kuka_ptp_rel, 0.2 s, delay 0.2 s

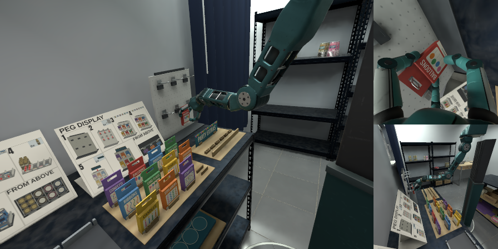R joints -11 23 68 -38 -26 -100, 689 126 126, 59 35 -73, -76 56 -34, 64, tips 0 -46 152, 24 14 150, -40 23 152. Torso joints 793. Base. Camera -236 462 462, 88 -31 -37, -37 -92 -11

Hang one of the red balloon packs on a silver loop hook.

PTP_REL {A1 -0.35, A2 2.06, A3 -3.74, A4 -3.21, A5 1.00, A6 3.54}
GRIP(49.0)
